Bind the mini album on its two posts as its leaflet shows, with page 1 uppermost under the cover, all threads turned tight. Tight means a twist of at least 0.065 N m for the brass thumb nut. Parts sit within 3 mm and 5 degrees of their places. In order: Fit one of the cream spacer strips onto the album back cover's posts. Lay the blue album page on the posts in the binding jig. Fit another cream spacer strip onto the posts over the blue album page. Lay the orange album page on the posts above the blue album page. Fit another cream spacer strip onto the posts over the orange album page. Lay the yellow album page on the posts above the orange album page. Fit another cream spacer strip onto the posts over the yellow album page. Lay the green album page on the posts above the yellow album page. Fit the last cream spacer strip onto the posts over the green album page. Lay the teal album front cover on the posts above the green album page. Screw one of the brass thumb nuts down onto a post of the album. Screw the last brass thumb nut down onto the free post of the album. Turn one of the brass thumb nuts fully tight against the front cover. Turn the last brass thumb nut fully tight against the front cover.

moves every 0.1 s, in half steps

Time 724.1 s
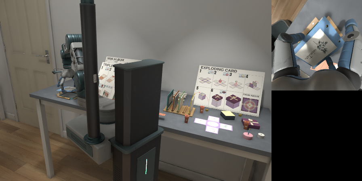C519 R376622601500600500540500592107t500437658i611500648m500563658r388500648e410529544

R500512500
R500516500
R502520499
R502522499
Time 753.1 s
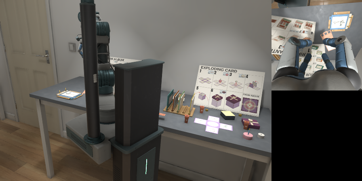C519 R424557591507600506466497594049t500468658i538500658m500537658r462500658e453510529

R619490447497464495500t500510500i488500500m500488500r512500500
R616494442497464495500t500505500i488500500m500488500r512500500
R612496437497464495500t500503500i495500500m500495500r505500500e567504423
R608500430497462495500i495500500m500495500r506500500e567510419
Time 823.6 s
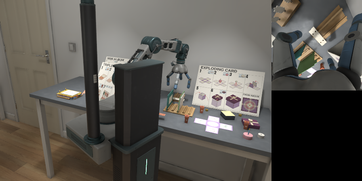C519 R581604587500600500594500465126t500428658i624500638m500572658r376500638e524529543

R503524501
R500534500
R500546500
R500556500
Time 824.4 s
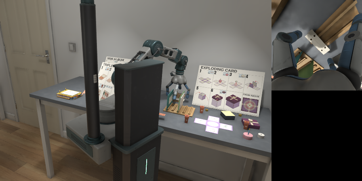C519 R581625587500600500594500465126t500428658i624500638m500572658r376500638e527534546

R500538500
R499530498
R500520500
R500512500
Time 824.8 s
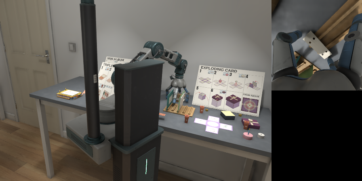C519 R581631587500600500594500465126t500428658i624500638m500572658r376500638e528537547

hold
hold
Rt500505500m500495500
Rt500511500m500489500
Rt500511500m500489500
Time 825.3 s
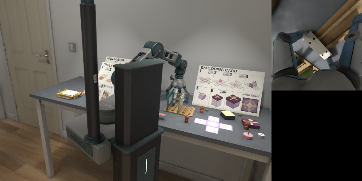C519 R581631587500600500594500465116t500433658i624500638m500568658r376500638e528537547

Rt500500499m500499500
Rt500501500i499500501m500498500r502500502
Rt500502500i498500502m500497500r504500503
Ri497500502r505500504
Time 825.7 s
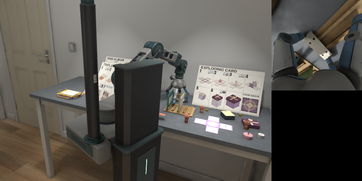C519 R581631587500600500594500465109t500436657i624500639m500564658r377500639e528537547

Ri498500502r504500503
Ri498500502r502500502
Ri497500503
Ri498500501r501500501
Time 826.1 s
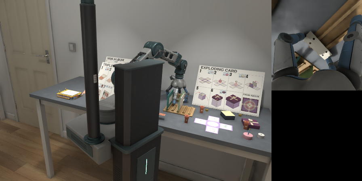C519 R581631587500600500594500465108t500437658i620500642m500564658r381500643e528537547

hold
R500486500
R500460500
R500426500
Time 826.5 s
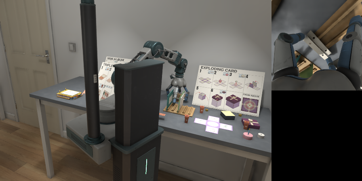C519 R581629587500600500594500465108t500437658i619500642m500564658r382500643e527536547

R498396501
R498378501500498500500
R497370499500496500500
R488370499498492501500
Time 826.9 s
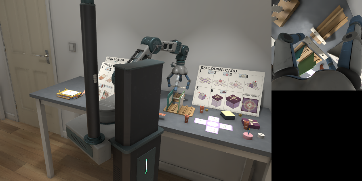C519 R581603588501600500594499466108t500437658i619500642m500564658r382500643e523529543

R474372501499490503500
R454380506499486503500
R438390505500484500500
R417402507500484500500
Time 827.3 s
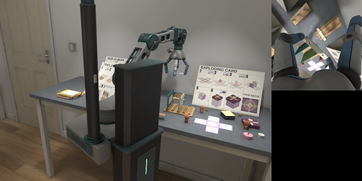C519 R574580588500600500596500474108t500437658i619500642m500564658r382500643e518524541

R398416509498484501500
R388434512498482501500
R382450512498480501500
R375462511499478503500
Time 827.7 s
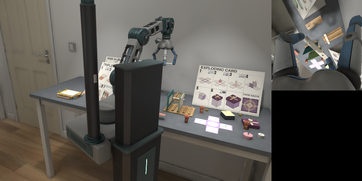C519 R550563591501600500599499488108t500437658i619500642m500564658r382500643e503517539

R370474511499478503500
R370482511498478501500e427478473
R370488511500478500500
R371494513501476502500
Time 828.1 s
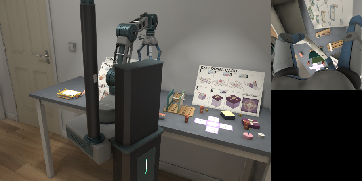C519 R522558594501600500600499504108t500437658i619500642m500564658r382500643e486512533

R369500514499476503500
R369502514498476501500
R370504511500476500500
R370504511500474500500
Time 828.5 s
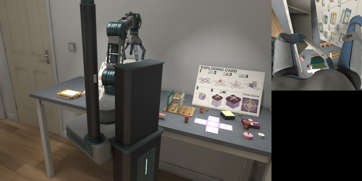C519 R494559597501600500598499522108t500437658i619500642m500564658r382500643e473511530

R370506511498474501500
R370506511499474503500
R369506510501474502500
R370504507500474500500
